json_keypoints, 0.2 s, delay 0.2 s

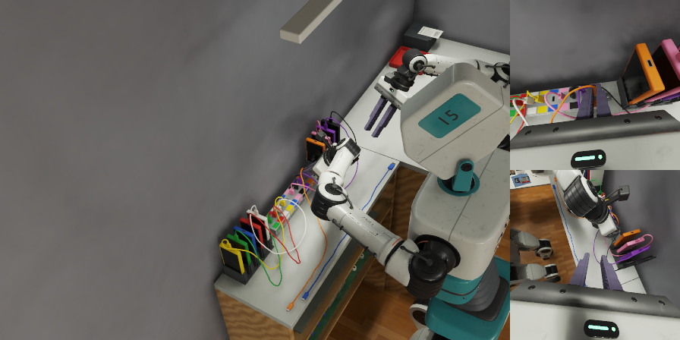R 420 -253 230, 27 48 -83, 89 -45 3, 28. L 603 -112 64, 65 0 -76, 0 -100 0, 7. Base. Camera -141 1035 1544, 44 -53 -72, -83 -55 -11
{"right": {"points": [387.4, -311.4, 330.3, 398.8, -242.6, 229.7, 441.4, -264.3, 231.1]}, "left": {"points": [524.5, -111.6, 155.3, 602.9, -125.3, 64.5, 602.9, -98.4, 64.5]}, "base": [0.0, 0.0, 0.000]}

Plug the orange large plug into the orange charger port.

{"right": {"points": [387.6, -311.2, 329.7, 399.0, -242.5, 229.1, 441.7, -264.2, 230.5]}, "left": {"points": [525.1, -111.1, 155.3, 602.1, -132.3, 63.3, 602.2, -90.4, 63.3]}}
